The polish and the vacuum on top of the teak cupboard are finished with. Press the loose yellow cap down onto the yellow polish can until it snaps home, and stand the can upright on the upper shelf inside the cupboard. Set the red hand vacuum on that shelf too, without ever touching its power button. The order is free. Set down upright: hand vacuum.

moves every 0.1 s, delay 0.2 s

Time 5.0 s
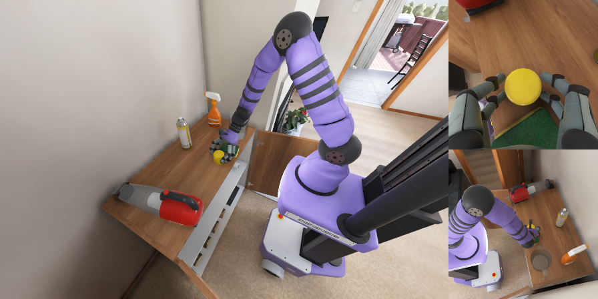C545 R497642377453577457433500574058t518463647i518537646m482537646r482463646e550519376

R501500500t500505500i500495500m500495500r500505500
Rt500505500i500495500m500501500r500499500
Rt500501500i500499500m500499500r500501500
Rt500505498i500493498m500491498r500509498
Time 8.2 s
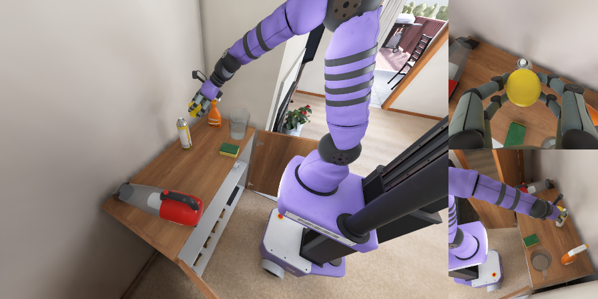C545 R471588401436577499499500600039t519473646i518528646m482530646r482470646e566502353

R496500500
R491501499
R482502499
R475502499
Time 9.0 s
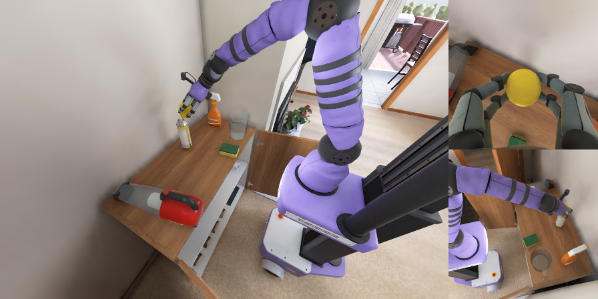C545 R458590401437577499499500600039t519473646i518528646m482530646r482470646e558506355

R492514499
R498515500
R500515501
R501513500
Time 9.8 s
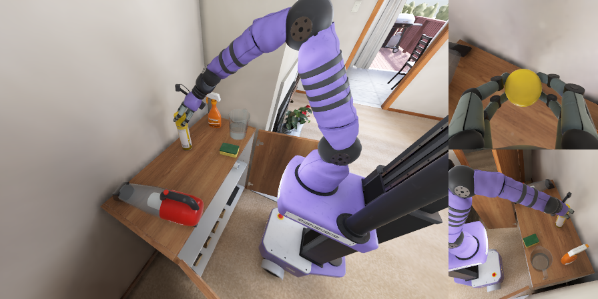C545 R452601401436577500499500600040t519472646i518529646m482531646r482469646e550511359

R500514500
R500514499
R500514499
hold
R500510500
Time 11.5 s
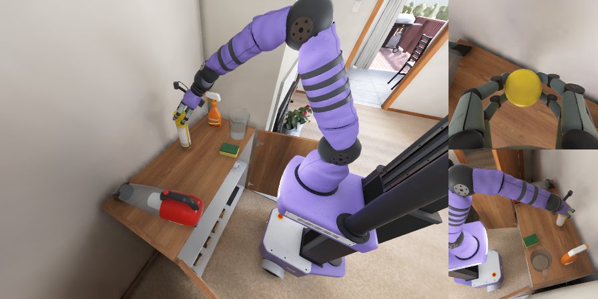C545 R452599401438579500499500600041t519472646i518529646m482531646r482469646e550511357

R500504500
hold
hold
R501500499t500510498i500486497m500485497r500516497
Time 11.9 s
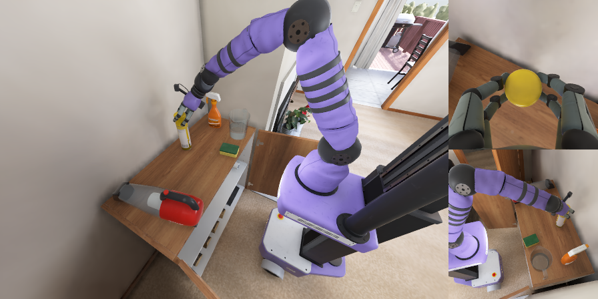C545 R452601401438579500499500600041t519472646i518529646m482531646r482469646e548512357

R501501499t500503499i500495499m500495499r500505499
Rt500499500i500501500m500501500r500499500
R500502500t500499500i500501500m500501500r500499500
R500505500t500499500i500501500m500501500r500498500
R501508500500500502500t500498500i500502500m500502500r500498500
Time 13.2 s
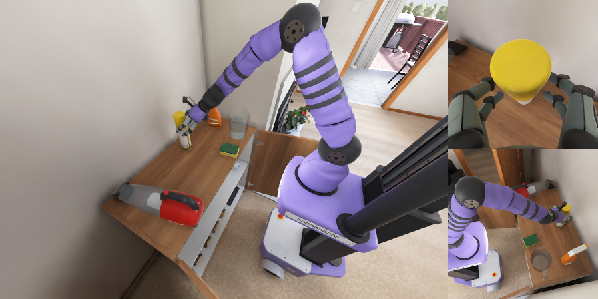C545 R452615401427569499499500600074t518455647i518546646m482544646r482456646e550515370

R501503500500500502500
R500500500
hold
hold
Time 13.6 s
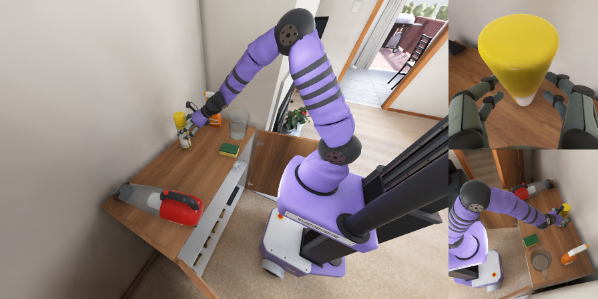C545 R453619401424565499499500600073t518455647i518545646m482544646r482456646e549517372

R499500500t500503500i500497500m500497500r500503500
R497500500t500505500i500495500m500495500r500505500
Rt500505500i500495500m500495500r500505500
Rt500505500i500495500m500495500r500505500
Rt500505500i500495500m500495500r500505500
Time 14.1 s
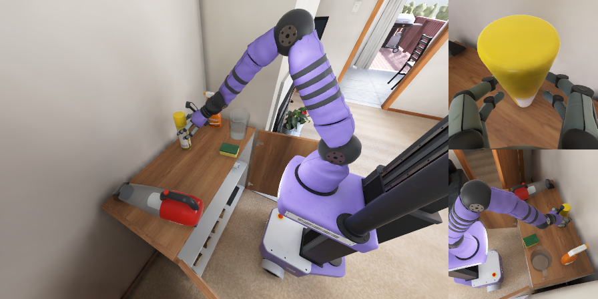C545 R452619401423564499499500600069t518458647i518543646m482542646r482458646e548518372

Rt500505500i500495500m500495500r500505500
Rt500505500i500495500m500495500r500505500
Rt500505500i500495500m500495500r500505500
Rt501500500i500495500m500496500r500505500
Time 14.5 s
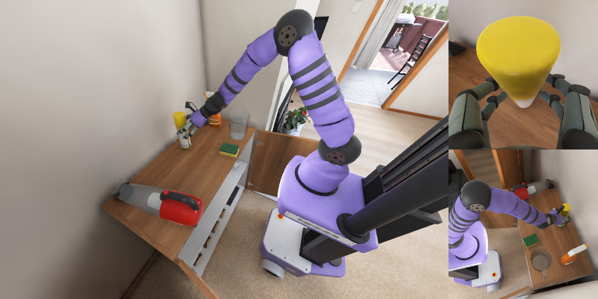C545 R452619401423564499499500600058t518463647i518537646m482537646r482463646e548518372

R500499500t500499500i500495500m500495500r500505500
Rt500505499i500495499r500505499
Rt500512498i500486497m500486497r500515497
Rt500518496i500478494m500478494r500524494
Ri500476493m500476493r500524493
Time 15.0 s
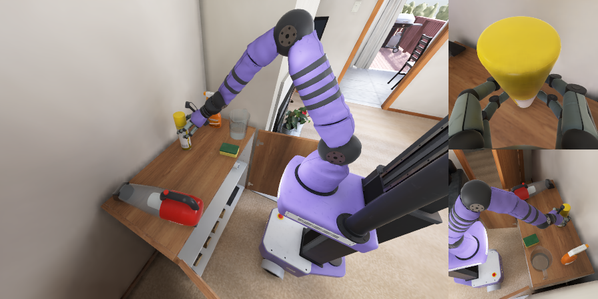C545 R452619401424564499499500600049t518467647i518532646m482532646r482467646e548518372

R502496500
R504492500
R509487500500499500500
R515483499501497500500
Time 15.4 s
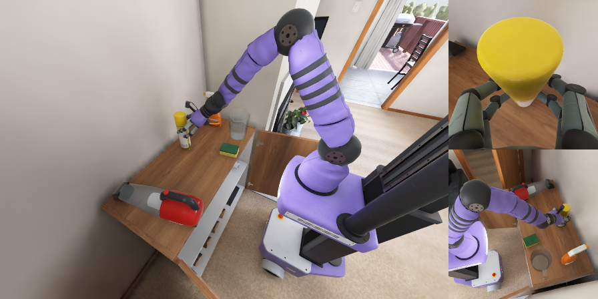C545 R452618401424565499499500600046t519469647i518531646m482531646r482469646e549517372

R525481498500495500500
R534482497500493499500
R543485498500491499500
R549488496500489499500
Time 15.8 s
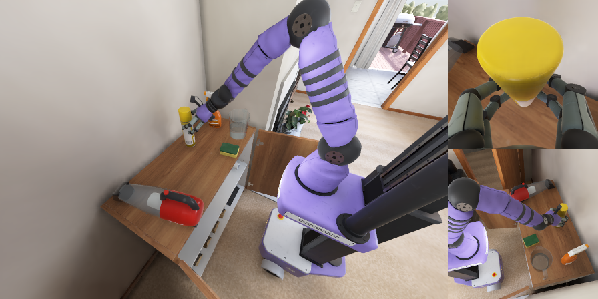C545 R461611400424565495494500600046t519469647i518531646m482531646r482469646e555512370

R552490495500488498500
R553492495500487498500
R553493496500487499500
R550493496500488499500
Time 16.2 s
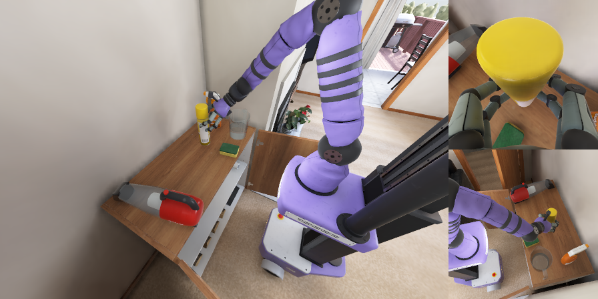C545 R482606398427566484478500597046t519469647i518531646m482531646r482469646e567506367

R542494496500489498500
R534495497500491498500
R524497498500494499500
R515498498500496500500
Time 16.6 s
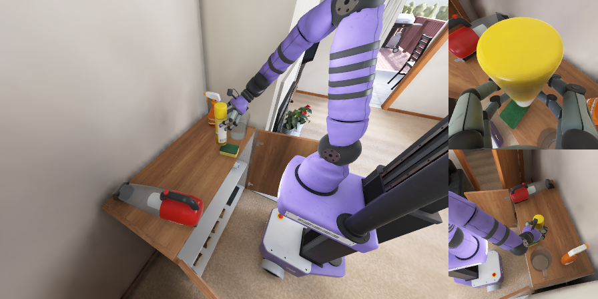C545 R502604395432568472462500592046t519469647i518531646m482531646r482469646e576502365

R506498499
hold
hold
hold
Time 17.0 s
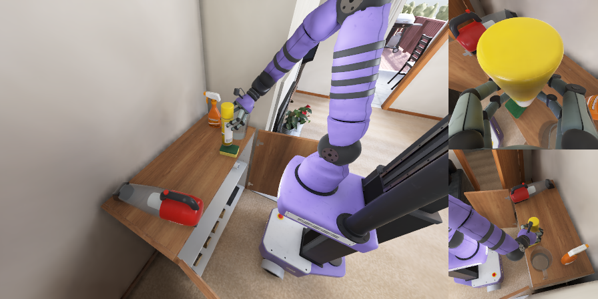C545 R508603395434568469457500590046t519469647i518531646m482531646r482469646e579501364

R504500499500499499500
R509500498500498499500
R517499497500496500500
R524500495500493500500
R533501493501491499500
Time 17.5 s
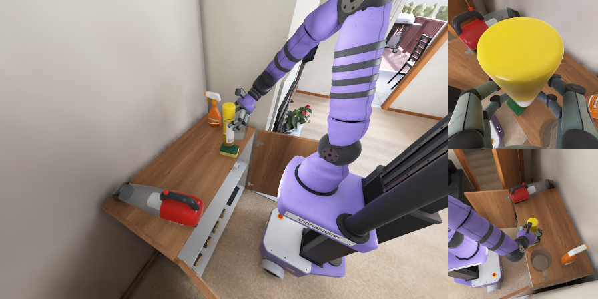C545 R511603394435569467455500589046t519469647i518531646m482531646r482469646e579501364

R539503492501490499500
R542507492500490499500
R541514492500491499500
R535522493500493499500
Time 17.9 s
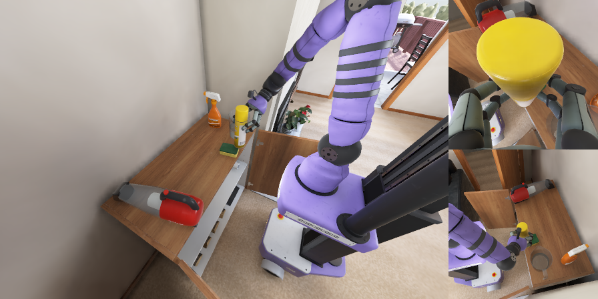C545 R526605390440569460443499582046t519469647i518531646m482531646r482469646e583500363

R529529496
R522538499499500500500
R517545500499503500500
R512549501499505501500
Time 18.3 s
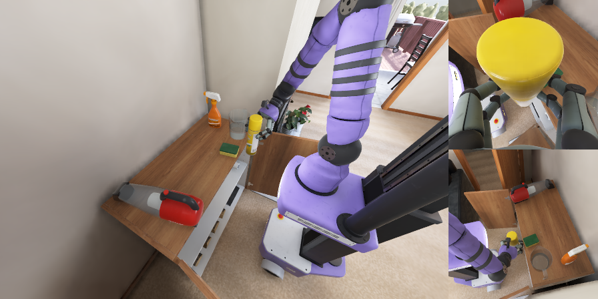C545 R540616388444570455437500578046t519469647i518531646m482531646r482469646e584502369

R510551502500506501500
R510552502500506501500
R510552502499506501500
R510552502499507500500
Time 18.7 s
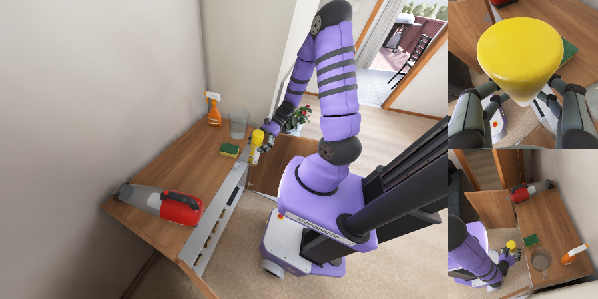C545 R545638388440568459443500582046t519469647i518531646m482531646r482469646e580513389

R510552502500507500500
R510552502500506501500
R509552503500506501500
R506549503500507501500
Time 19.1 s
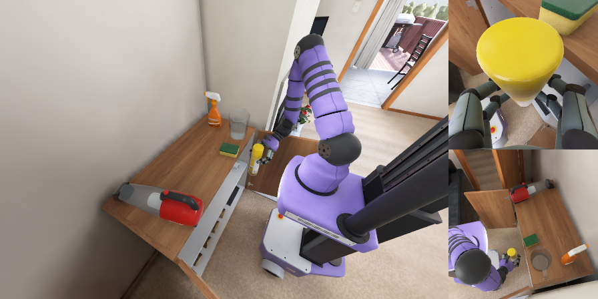C545 R549662389435567464452500588046t519469647i518531646m482531646r482469646e582535411

R502544504500508501500
R494539507500508501500
R486532510500508501500
R477525512500509500500
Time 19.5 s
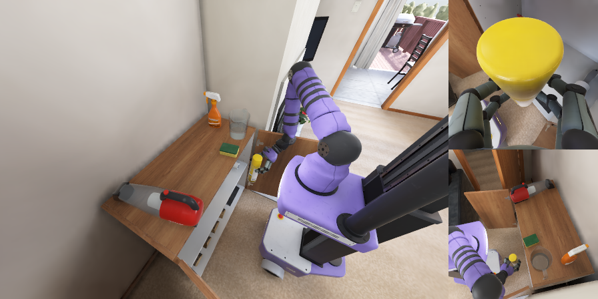C545 R551684391430565471462500592046t519469647i518531646m482531646r482469646e588559425

R470519514500510500500
R463513517500510500500
R460510519500511500500
R460509517500511500500
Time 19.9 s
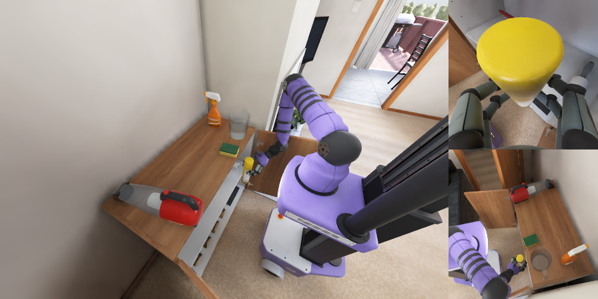C545 R541694396426564479473500596046t519469647i518531646m482531646r482469646e586573428

R462509516500510500500
R468510514501508500500
R474510511501506500500
R482510508500505500500
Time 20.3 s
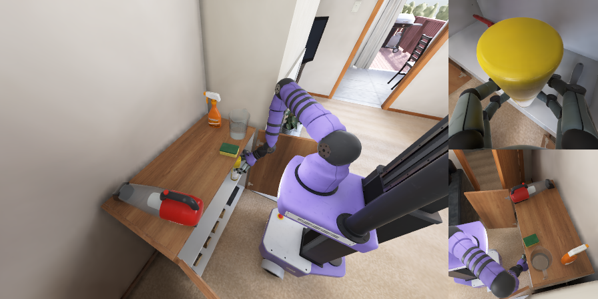C545 R524699405424564491488501599046t519469647i518531646m482531646r482469646e577577427

R489510506500503500500
R495509502
R498506500500501500500
R500504500
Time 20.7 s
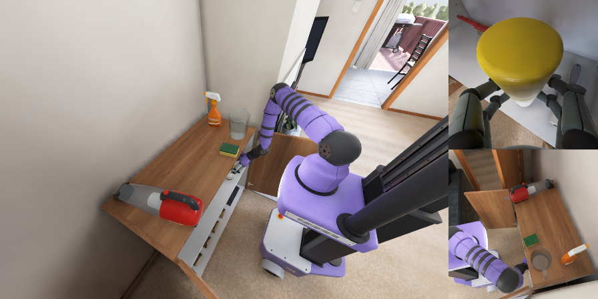C545 R515705409424564496495500600046t519469647i518531646m482531646r482469646e572582426

R501502501
hold
R501500500
hold
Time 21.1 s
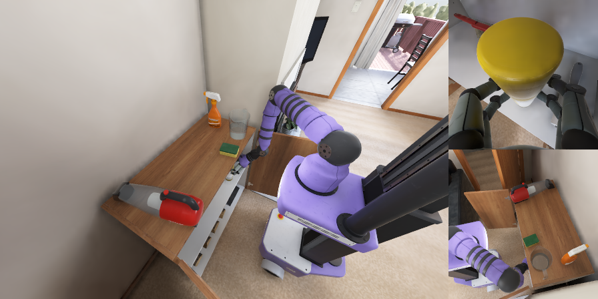C545 R514707409424564497496500600046t519469647i518531646m482531646r482469646e571585426

hold
Rt500508498i500488498m500488498r500512498
R500499500t499500500i500499500m500499500r500501500
Rt500499500i500501500m500501500r500499500
R500498500t500499500i500501500m500501500r500499500
Rt500498500i500501500m500502500r500498500
R501498500t500498500i500502500m500502500r500498500
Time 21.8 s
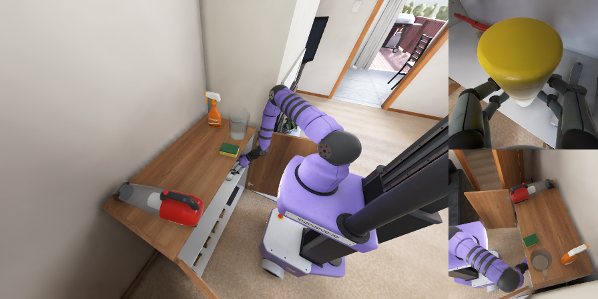C545 R515706409424565497496500600050t518467647i518533646m482532646r482467647e571585426

R503498500t500491500i500509500m500508500r500492500
R506497500t500485499i500515500m500513500r500487500
R511496500t500483499i500517500m500517500r500483500
R517495500t500484500i500518500m500518500r500482500
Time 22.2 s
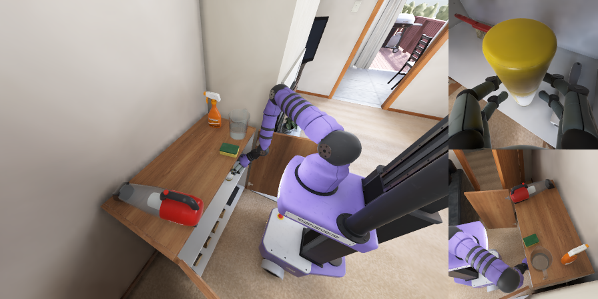C545 R515706409424564497496500600062t518460647i518538647m482538647r482462647e572584426

R522491500501498500500t500488500i500513500m500515500r500486500e517491504
R526486499502496500500i500508500
R529481495503494500500
R529476493503491500500
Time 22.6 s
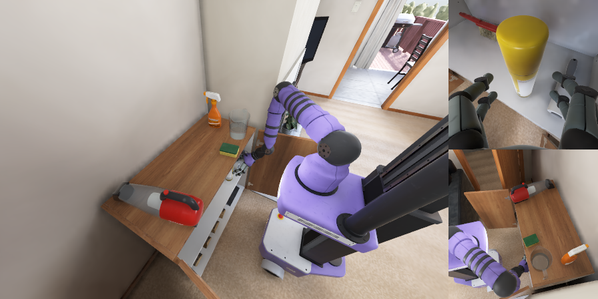C545 R522703409424565497495500600099t518442647i518557647m482556647r482443647e576581427

R528472490504488500500
R527469488505486501500
R526467486506485501500r500499500
R525465485507484501500
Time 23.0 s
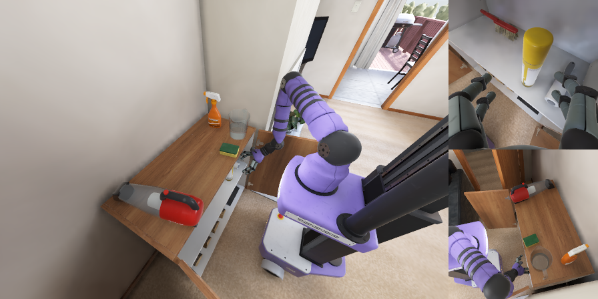C545 R536691405425565489480493598104t518439646i518560647m482560647r482440647e582570427

R524464485507483501500
R524465485506483501500
R521464484506483501500
R516463484506483502500
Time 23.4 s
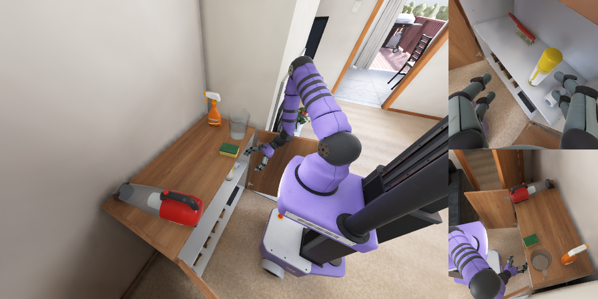C545 R547676398428566478457482589105t518439646i518560647m482560647r482440647e586554423

R508463484505483502500
R500463484505483501500
R490462483506482501500
R483461482505482501500
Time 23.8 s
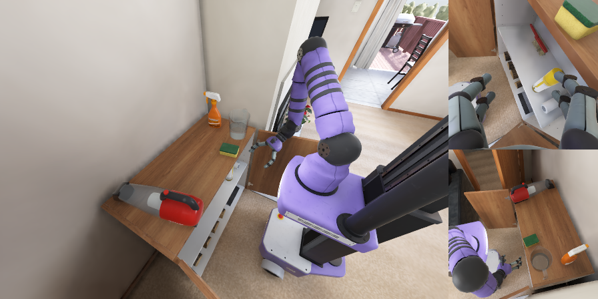C545 R553659391434567467437474573105t518439646i518560647m482560647r482440647e586537414

R477460482505483501500
R475462483505484502500
R484477489503490501500
hold
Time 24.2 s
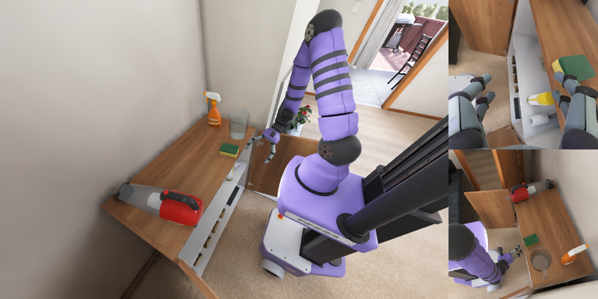C545 R547644383442570458422468554105t518439646i518560647m482560647r482440647e580518396

R500499500
hold
R498497499500499501500
R487483493502493501500
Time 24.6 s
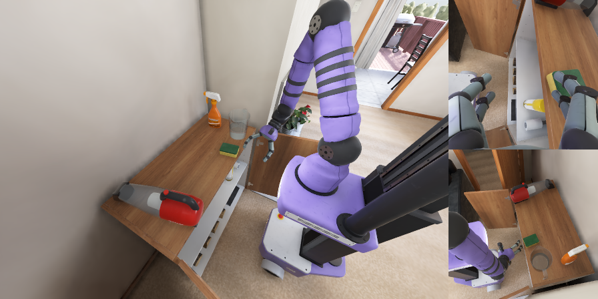C545 R543638381446571455418466546105t518439646i518560647m482560647r482440647e578513388

R476467486504486501500
R470463481505483502500
R467466481505483503500
R464472481505484504500
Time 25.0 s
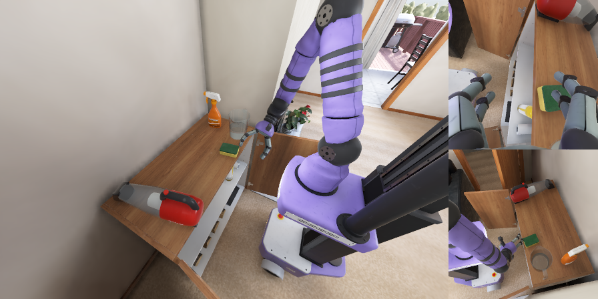C545 R536629376451572450413463532105t518439646i518560647m482560647r482440647e577508380

R461477481505484505500
R458482481505484506500
R454487481506485506500
R452491480506485507500
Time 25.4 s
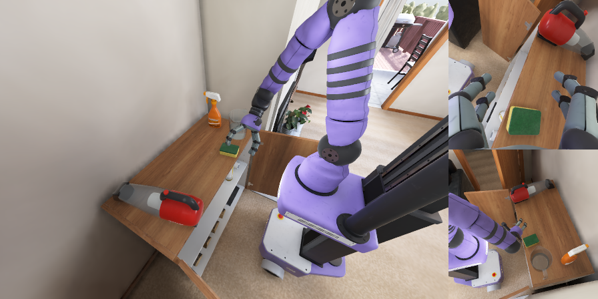C545 R519617368461574445410456506105t518439646i518560647m482560647r482440647e576503367

R452493480505484507500
R452493480505484507500
R451493480505485508500
R451493480505485508500
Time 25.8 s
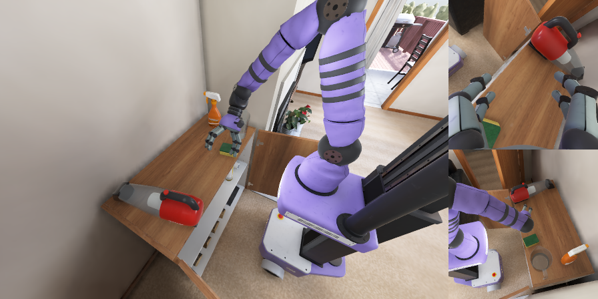C545 R498613359468575443416449480105t518439646i518560647m482560647r482440647e568505365

R451493481505485507500
R451493480504485507500
R452493480504485508500
R455496480504485508500
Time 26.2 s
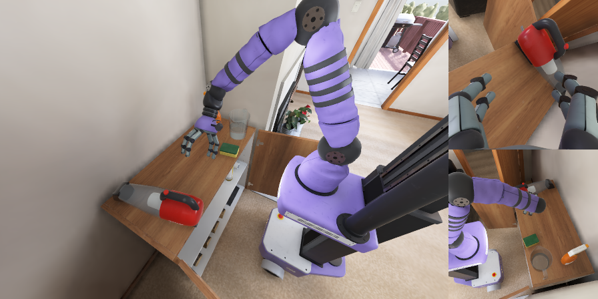C545 R476610351474577442430443457105t518439646i518560647m482560647r482440647e556510365

R458499478504485508500
R463503477505485508500
R468507476504485508500
R474511476504486508500
